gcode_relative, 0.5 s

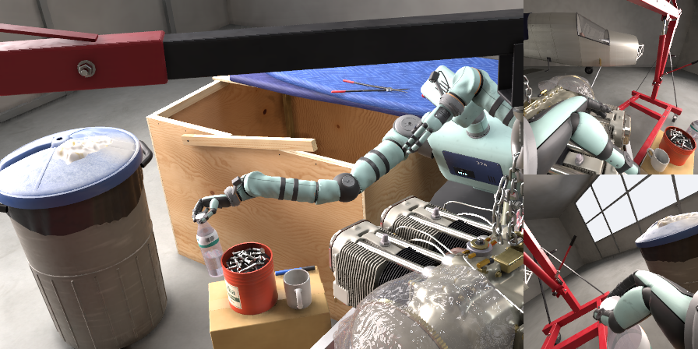R 858 -548 845, 93 16 -33, 17 -98 0, 7, tips 18 22 103, 14 46 103, 5 39 50. L 559 1 1107, 24 -66 -71, -94 -35 0, 81, tips 13 10 103, 18 -89 104, 3 -89 105. Camera 1861 781 1873, -61 -63 -48, -66 74 -13

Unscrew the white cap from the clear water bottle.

T1 G91 G1 X-2.5 Y-0.1 Z89.8 A0.0 B0.0 C0.5 S0.2
